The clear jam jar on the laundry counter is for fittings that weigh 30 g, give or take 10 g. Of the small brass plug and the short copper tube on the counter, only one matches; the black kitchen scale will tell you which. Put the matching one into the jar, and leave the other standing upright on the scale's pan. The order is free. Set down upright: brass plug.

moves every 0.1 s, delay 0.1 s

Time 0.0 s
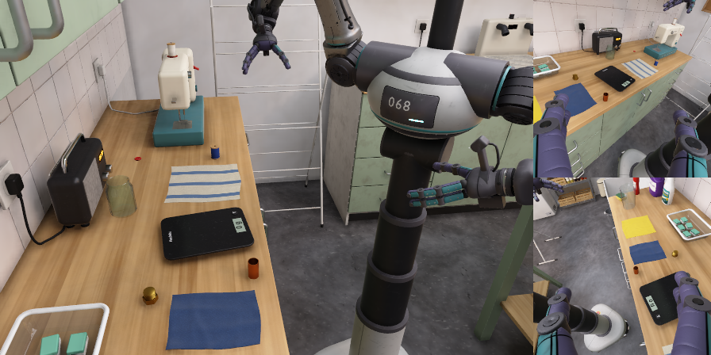C531 R498567485503558418400508502083t500450596i508549597m492549597e523511482 L559581381428536560561490579083t500550596i508451597m492451597e637547378

hold
R499500500
R493502499502500503500
R484504497504500507500
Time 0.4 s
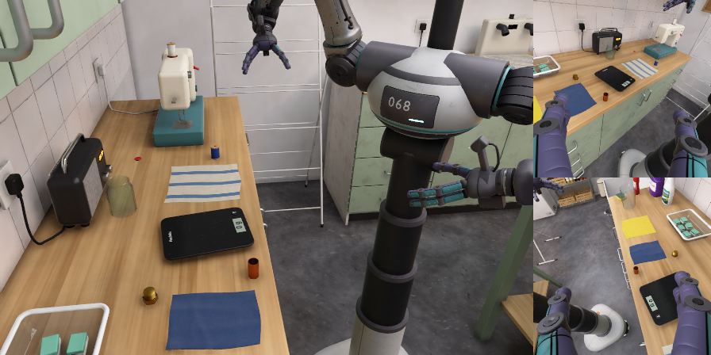C531 R498567485503558419400508502083t500450596i508549597m492549597e522511481 L559581381428536560561490579083t500550596i508451597m492451597e637547378

R474507494506500511500
R463509489507500515500
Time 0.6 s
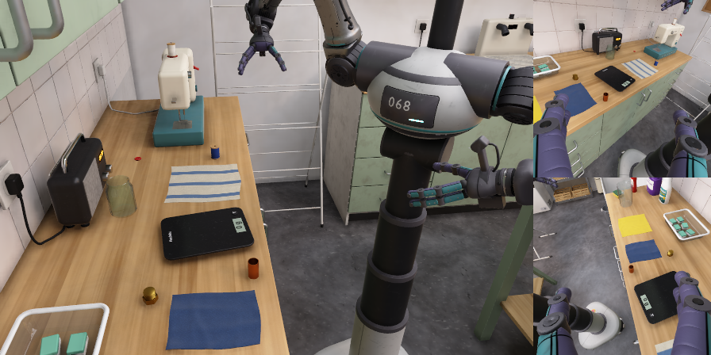C531 R493568484499561421400501502083t500450596i508549597m492549597e521512480 L559581381428536560561490579083t500550596i508451597m492451597e637547378

R453510484508501519500
R446510479508502523500e490508489
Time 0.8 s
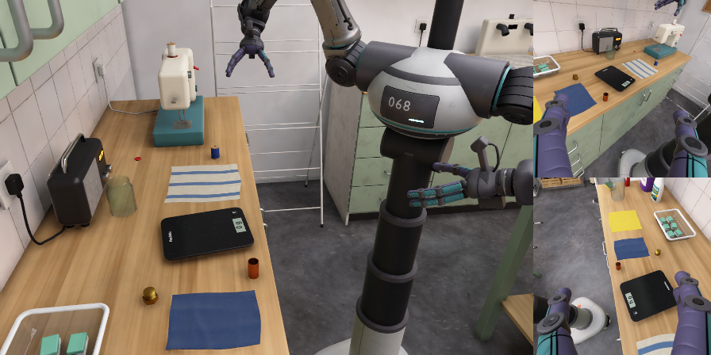C531 R484571481491565425401488501083t500450596i508549597m492549597e518514477 L559581381428536560561490579083t500550596i508451597m492451597e637547378

R441509471506503525500e489510489
R437507463504505525500e487513486
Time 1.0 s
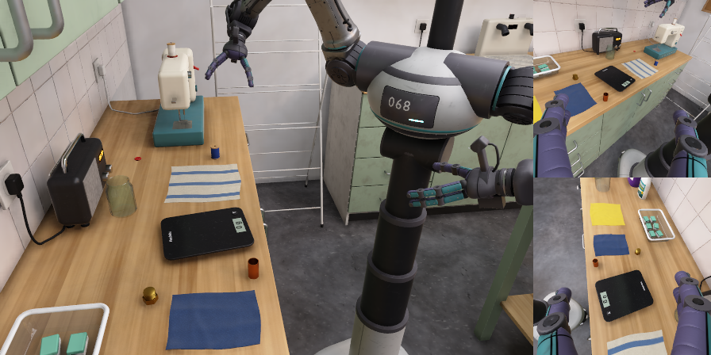C531 R471573475478566428405470502083t500450596i508549597m492549597e516516474 L559581381428536560561490579083t500550596i508451597m492451597e637547378

R437506456501507524500e486515484
R442506450497510522500e485517483
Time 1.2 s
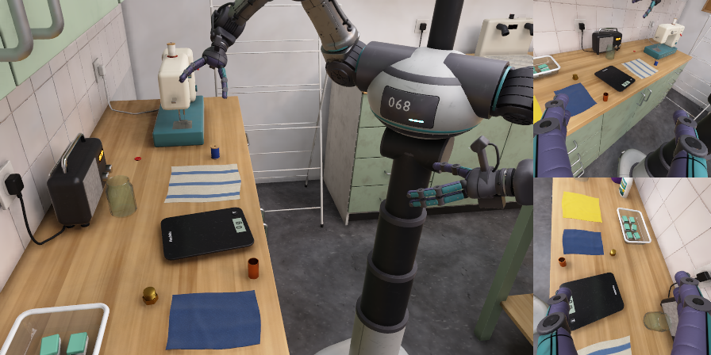C531 R457574466463562431412453504083t500450596i508549597m492549597e513520471 L559581381428536560561490579083t500550596i508451597m492451597e637547378

R448508447494514518500e486519482
R457511446491517512500e487521483
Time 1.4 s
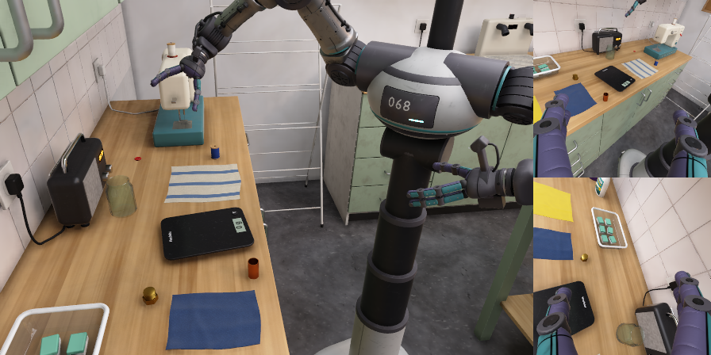C531 R444576455448553433421440513083t500450596i508549597m492549597e510524467 L559581381428536560561490579083t500550596i508451597m492451597e637547378

R467515448488519506500e489522484
R476520452487520499500e490522485
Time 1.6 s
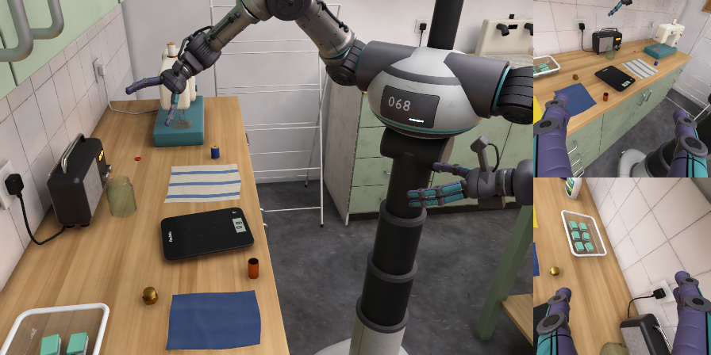C531 R435579443436544437428436528083t500450596i508549597m492549597e507529463 L559581381428536560561490579083t500550596i508451597m492451597e637547378

R486525457486520492500e491522486
R496530462486520486500e492521488
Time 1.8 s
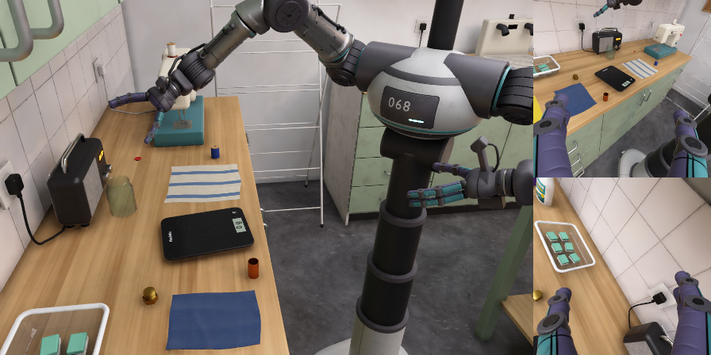C531 R431584432428540443432442545083t500450596i508549597m492549597e505534460 L559581381428536560561490579083t500550596i508451597m492451597e637547378

R505534466486518481500e494519490
R511534469487516479500e495518491
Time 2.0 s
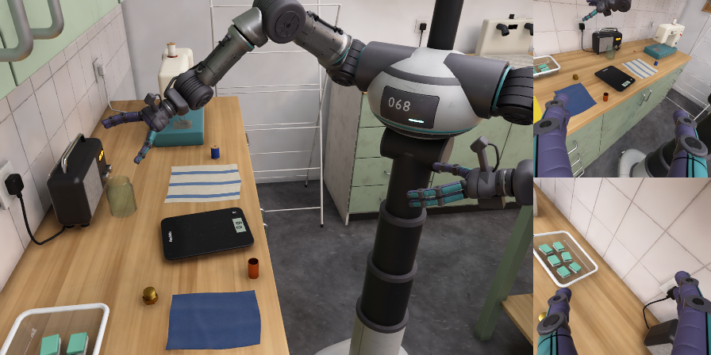C531 R431591424425543450434456561083t500450596i508549597m492549597e504538458 L559581381428536560561490579083t500550596i508451597m492451597e637547378

R515531472489513478500e496516493
R518527475490509479500e497513495
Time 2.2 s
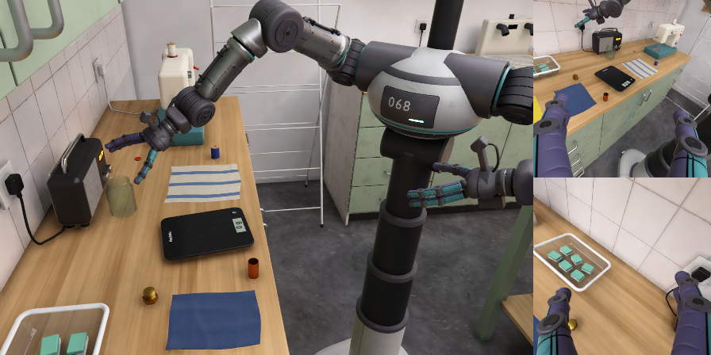C531 R434599417428551454435473572083t500450596i508549597m492549597e503542456 L559581381428536560561490579083t500550596i508451597m492451597e637547378

R518522479492507482500e497511496
R514516484494505486500
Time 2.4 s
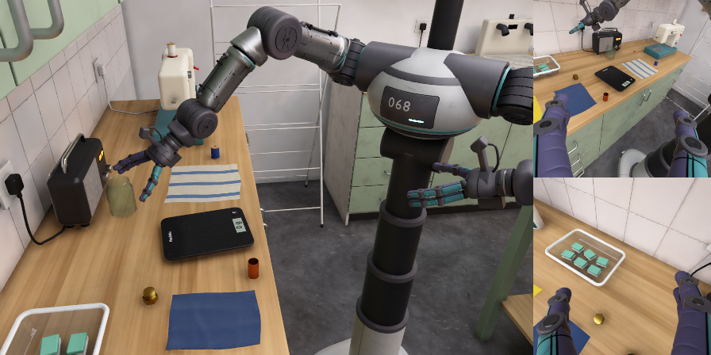C531 R438605412433559454437489577083t500450596i508549597m492549597e502544455 L559581381428536560561490579083t500550596i508451597m492451597e637547378

R510509490496503491500
R505504496498501496500
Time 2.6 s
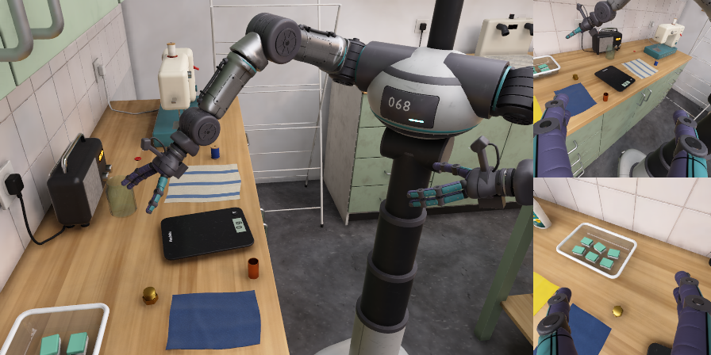C531 R441608409438563454439498579083t500450596i508549597m492549597e502545455 L559581381428536560561490579083t500550596i508451597m492451597e637547378

hold
hold
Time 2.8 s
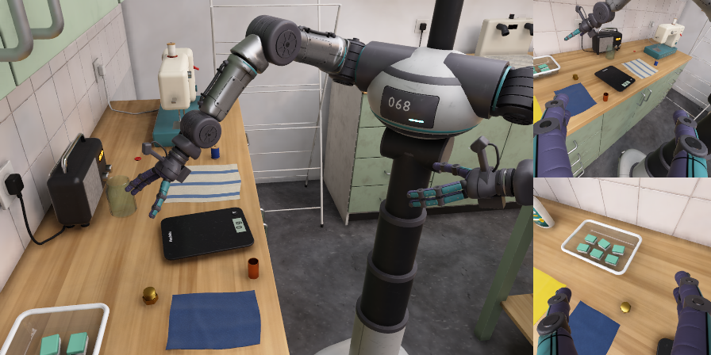C531 R442608408439564454439500580083t500450596i508549597m492549597e502546455 L559581381428536560561490579083t500550596i508451597m492451597e637547378

R500499500500500500500
hold
R500501501 L500501500
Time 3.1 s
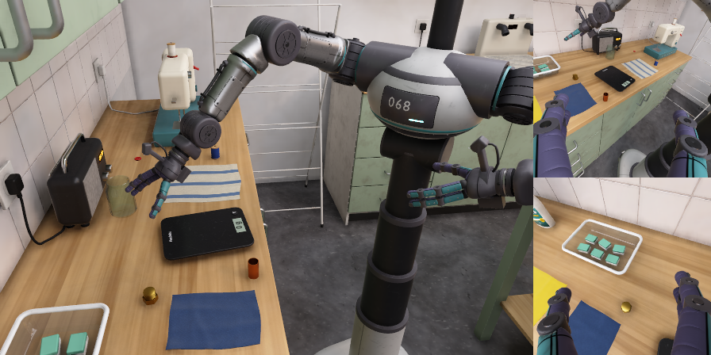C531 R442608408439564454439500580083t500450596i508549597m492549597e502546455 L559581381428536560561490579083t500550596i508451597m492451597e637547378

R500505501e500505500 L500505501e500505500
R500510500e500511500 L500510501e501511500
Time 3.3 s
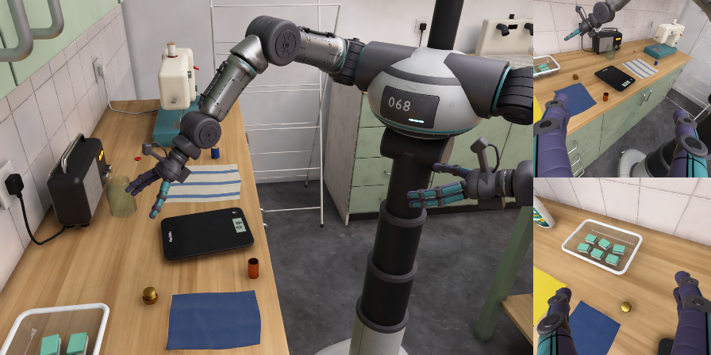C531 R442610408439564454439500580083t500450596i508549597m492549597e502547455 L559582381428536560561490579083t500550596i508451597m492451597e637548378

R500515500e500516500 L501515500e501516500
R500520500e499520500 L501520500e500519500
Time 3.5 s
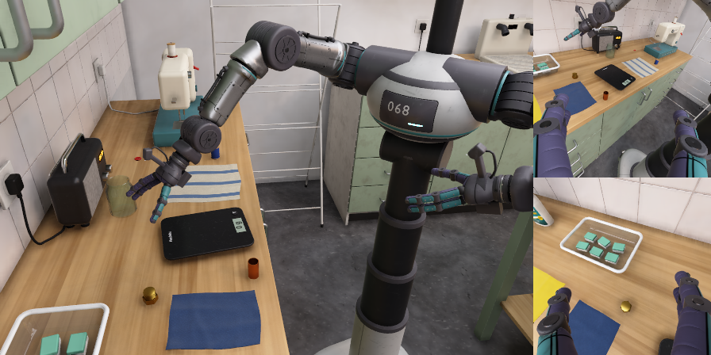C531 R441613408439564454439500580083t500450596i508549597m492549597e502550455 L559586381428536560561490579083t500550596i508451597m492451597e637552378

R500524500e499523500 L500524500e499521499
R500523501e499522499 L500523500e499521499
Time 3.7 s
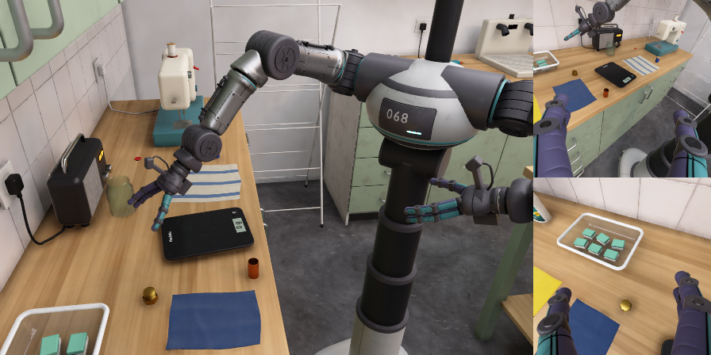C531 R442618408439564454439500580083t500450596i508549597m492549597e501555455 L559591381428536560561490579083t500550596i508451597m492451597e637557378

R500519501e500519500 L500518500e500519500
R500517500e500518500 L500517500e500519500
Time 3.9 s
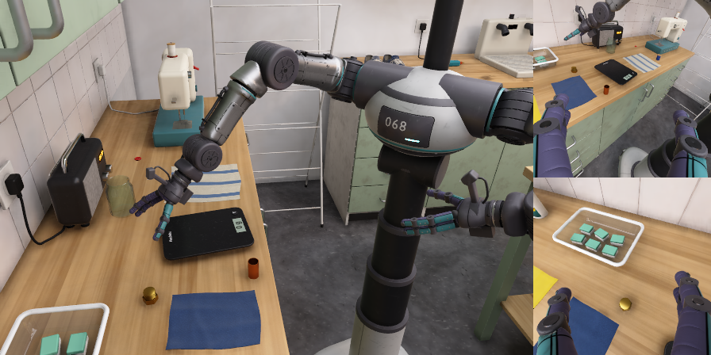C531 R441623408439564454439500580083t500450596i508549597m492549597e501560454 L559596381428536560561490579083t500550596i508451597m492451597e637561378

R500517500e500518500 L500518501e500518500
R500519500e500519500 L500519500e500518500
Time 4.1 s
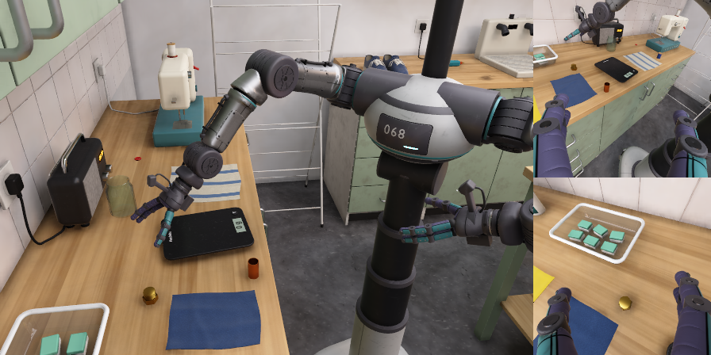C531 R441627408439564454439500580083t500450596i508549597m492549597e501564454 L559600381428536560561490579083t500550596i508451597m492451597e637565378

R500519501e500519500 L500518500e500518500
R500517501e500518500 L500517500e500518500
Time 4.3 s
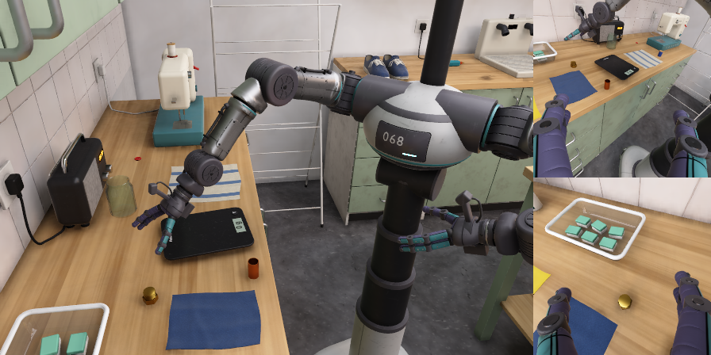C531 R441631408439564454439500580083t500450596i508549597m492549597e501568454 L559604381428536560561490579083t500550596i508451597m492451597e637569378

R500516500e501517500 L500517501e500518500
R501518500e500519500 L500519501e500519500
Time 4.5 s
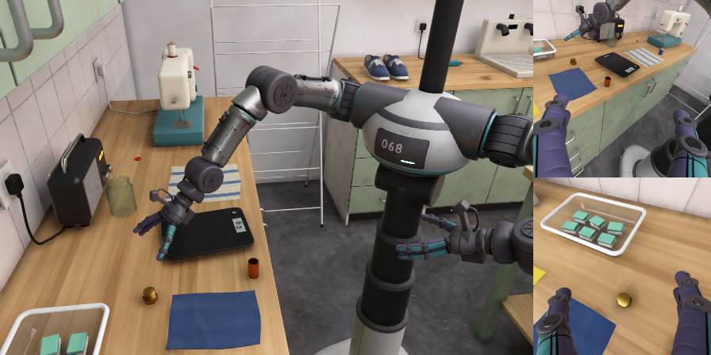C531 R441635408439564454439500580083t500450596i508549597m492549597e501572454 L559608381428536560561490579083t500550596i508451597m492451597e637573378

R501520500e500520500 L501520500e500520500
R500520500e500520500 L501519500e500520500
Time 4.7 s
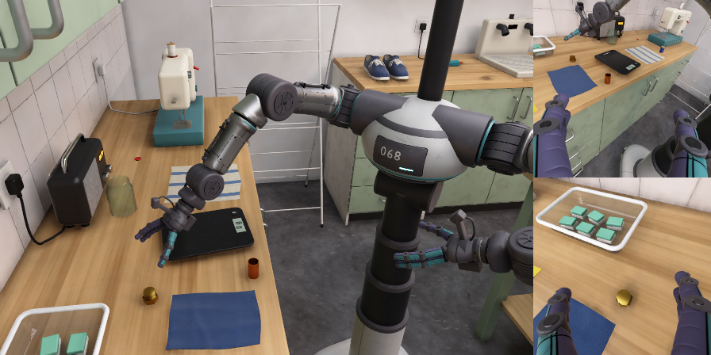C531 R442640408439564454439500580083t500450596i508549597m492549597e501576454 L559613381428536560561490579083t500550596i508451597m492451597e637578378

R500518500e500519500 L500518500e500519500
R500519500e500519500 L500519500e500519500
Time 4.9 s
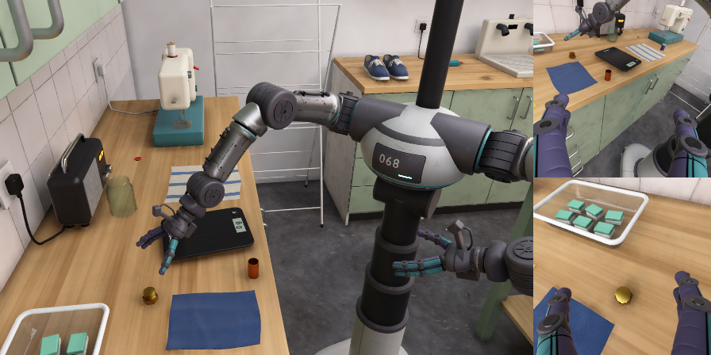C531 R441644408439564454439500580083t500450596i508549597m492549597e501581454 L559617381428536560561490579083t500550596i508451597m492451597e637582378

R500518501e500518500 L500518500e500518500
R500517501e500518500 L500517500e500518500
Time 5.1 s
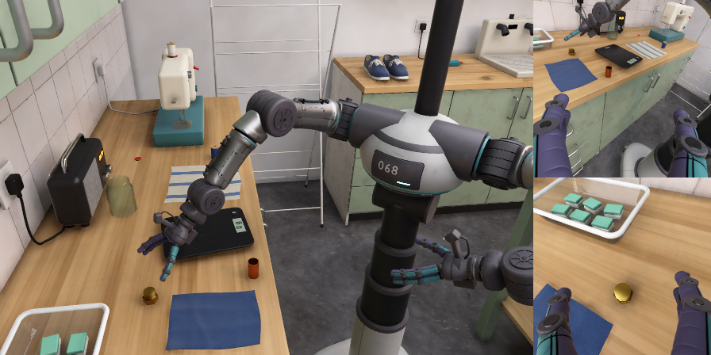C531 R441648408439564454439500580083t500450596i508549597m492549597e501585454 L559621381428536560561490579083t500550596i508451597m492451597e637586378

R500518500e500519500 L500518501e500519500
R500517500e500518500 L500517501e500518501
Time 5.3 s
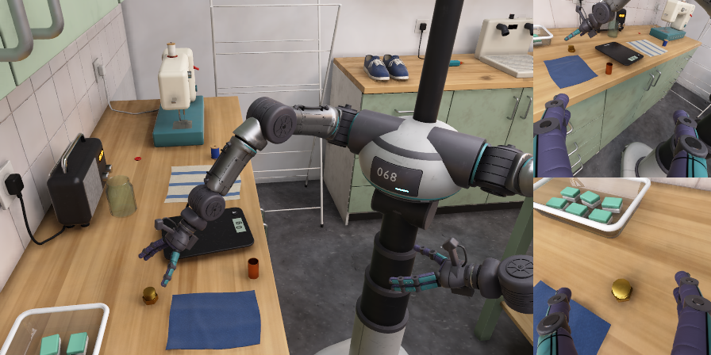C531 R441652408439564454439500580083t500450596i508549597m492549597e501589454 L559625381428536560561490579083t500550596i508451597m492451597e637590378

R500512500e501514501 L500512500e501516501
R500506500e501508501 L500506500e501510501
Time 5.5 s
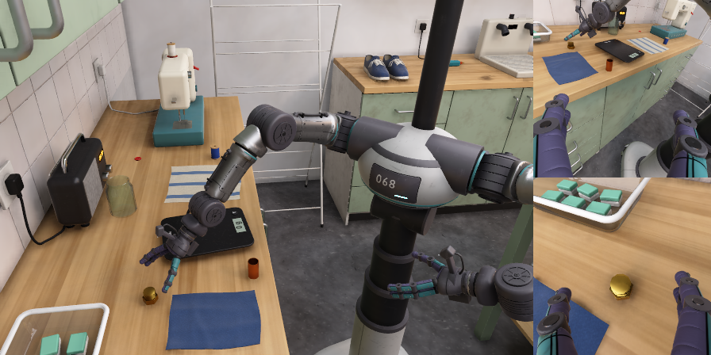C531 R441655408439564454439500580083t500450596i508549597m492549597e502593455 L559628381428536560561490579083t500550596i508451597m492451597e637594378

hold
hold
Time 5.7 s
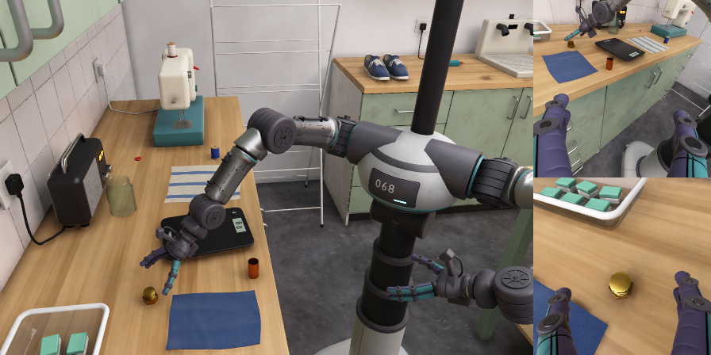C531 R441656408439564454439500580083t500450596i508549597m492549597e502593455 L559628381428536560561490579083t500550596i508451597m492451597e637595378

hold
hold
R498511497t500502500i500498500m500498500
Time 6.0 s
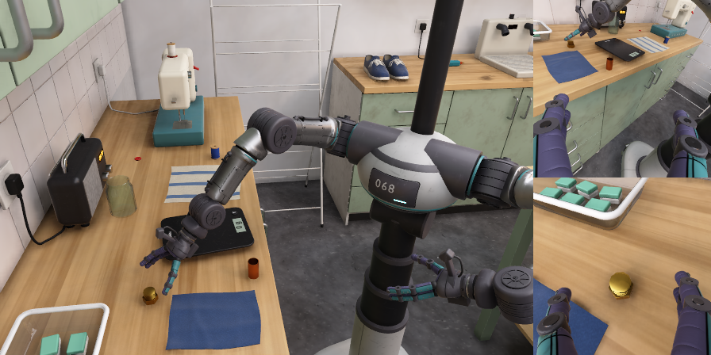C531 R441656408439564454439500580083t500450596i508549597m492549597e502593455 L559628381428536560561490579083t500550596i508451597m492451597e637595378

R495521494t500505500i500495500m500495500
R493521493t500508500i500492500m500492500
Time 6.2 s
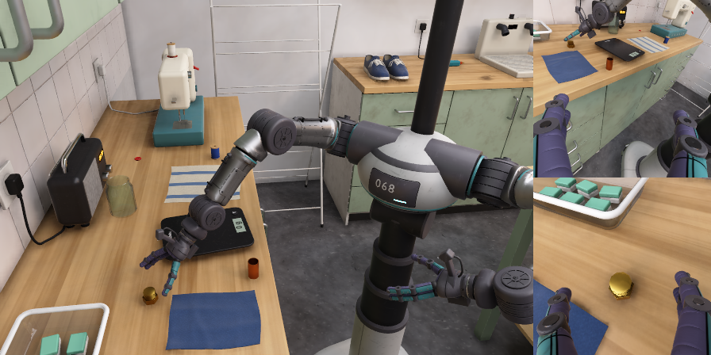C531 R441659407439564454439500580083t500451596i508548597m492548597e501598453 L559629381428536560561490579083t500550596i508451597m492451597e637595378

R494517494t500510500i500490500m500490500
R498510497t500510500i500490500m500490500
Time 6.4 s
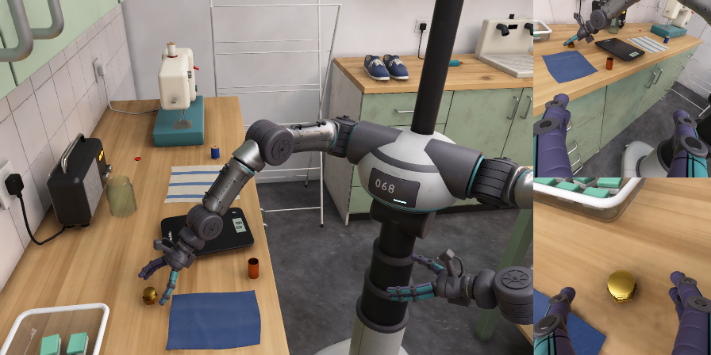C531 R439663406439564454439500580074t500457596i508542597m492542597e500603453 L559629381428536560561490579083t500550596i508451597m492451597e637595378

Rt500508500i500489500m500489500
R500500500t500507500i500490500m500490500
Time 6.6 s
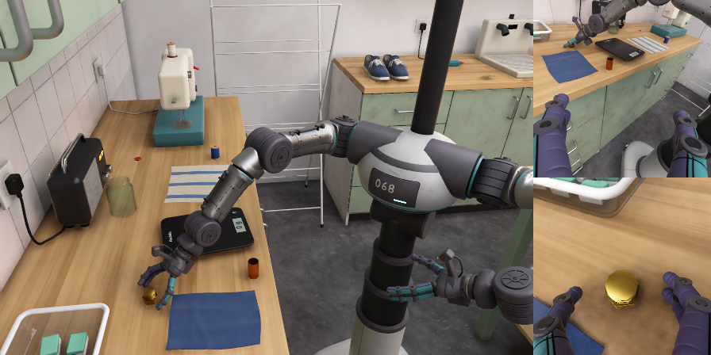C531 R439665405439564454439500580062t500463596i508536597m492536597e500604452 L559629381428536560561490579083t500550596i508451597m492451597e637595378

Rt500505500i500496500m500496500
Rt500506500i500496500m500496500
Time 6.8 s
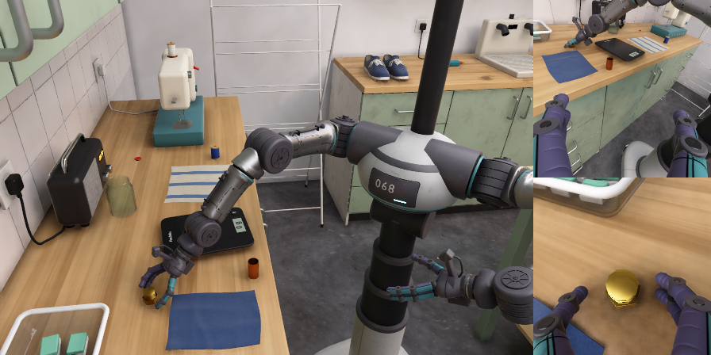C531 R439665405439564454439500580052t500466596i508530597m492530597e500604452 L559629381428536560561490579083t500550596i508451597m492451597e637595378

Rt500500501i500496499m500496499
Rt500514498i500484497m500484497
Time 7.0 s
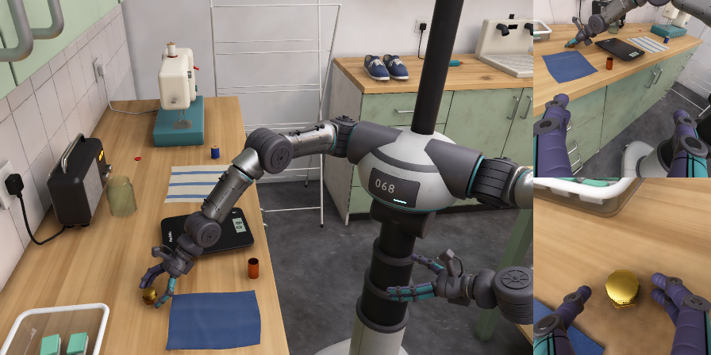C531 R439665405439564454439500580048t500469597i508529597m492529597e500604452 L559629381428536560561490579083t500550596i508451597m492451597e637595378

Rt500499499i500499500m500499500
Rt500500499i500500501m500500501
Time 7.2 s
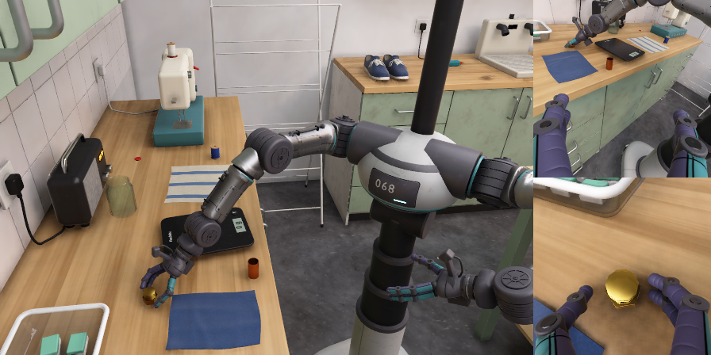C531 R439665405439564454439500580036t500474596i508522596m492522596e500604452 L559629381428536560561490579083t500550596i508451597m492451597e637595378

Rt500499500i500500501m500500501
Rt500506500i500494500m500494500
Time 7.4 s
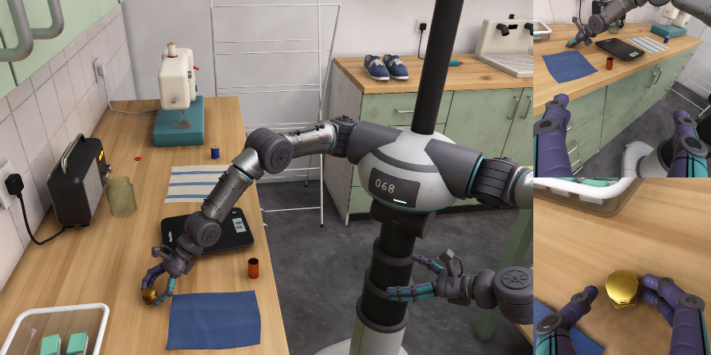C531 R439665405439564454439500580041t500472596i508524597m492524597e500604452 L559629381428536560561490579083t500550596i508451597m492451597e637595378

Rt500510500i500490500m500490500
Rt500512500i500495500m500495500
